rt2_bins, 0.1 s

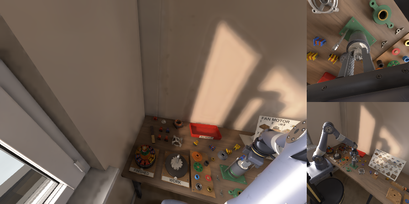R 424 -226 160, 0 0 -100, -90 44 0, 20. Base. Camera 24 179 764, 77 24 -59, 30 -95 0

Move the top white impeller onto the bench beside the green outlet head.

0 128 128 128 128 128 128 255 128 128 128
